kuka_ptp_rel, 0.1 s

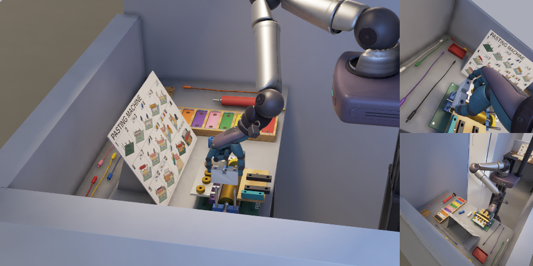R joints 29 86 51 124 26 -64 -56, 432 157 187, 0 12 -99, 100 0 0, 47, tips 15 4 124, 15 88 126, 6 44 65, -10 41 58, -21 40 53. Torso joints 969. Base. Camera 208 1442 1156, 19 -82 -54, -98 -20 -3

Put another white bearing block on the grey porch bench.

PTP_REL {A1 -2.48, A2 1.47, A3 0.28, A4 -2.56, A5 0.53, A6 -0.39, A7 -0.09}
GRIP(32.4)
SET_thumb({thumb_x -0.7, thumb_y -1.8, thumb_z 1.0})
SET_index({index_x 0.1, index_y 2.2, index_z 1.0})
SET_ring({ring_x 0.1, ring_y 0.8, ring_z -1.9})
SET_torso({t1 -1.4})
